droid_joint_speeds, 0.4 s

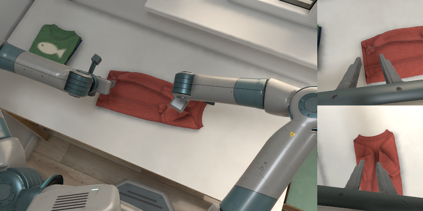R joints 110 23 -117 119 -98 67 22, 557 -81 118, 25 -2 -97, -93 25 -25, 33. L joints 101 51 -113 139 54 -76 95, 528 236 108, 46 1 -89, 1 -100 -1, 50. Torso joints 670. Base. Camera 125 -116 1163, 34 11 -94, 33 -95 0

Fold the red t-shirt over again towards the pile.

[0.00, 0.12, 0.08, -0.24, 0.43, 0.07, -0.35, 0.72, 0.16, -0.04, 0.03, -0.19, 0.59, 0.02, -0.30, 0.61, -0.005, 0.000, 0.000, 0.000]
